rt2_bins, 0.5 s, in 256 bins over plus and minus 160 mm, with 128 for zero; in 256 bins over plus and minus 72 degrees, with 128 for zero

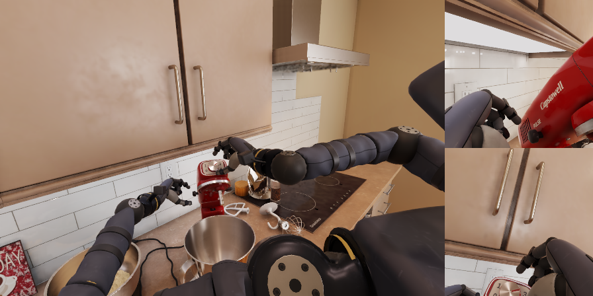R 411 346 446, 41 70 -58, 68 19 71, 29, tips 15 16 125, 15 77 126, 6 44 74, -10 40 66, -21 39 60. L 498 471 295, 52 -63 -58, -83 -23 -50, 32, tips 15 -14 125, 15 -79 126, 6 -44 74, -10 -40 66, -22 -39 60. Camera -154 283 650, 96 8 -28, 7 -100 -5

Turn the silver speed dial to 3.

0 89 95 170 128 128 128 178 128 128 128 128 128 128 128 128 128 128 128 128 128 128 128 80 172 120 130 127 130 168 128 128 128 128 128 128 128 128 128 128 128 128 128 128 128
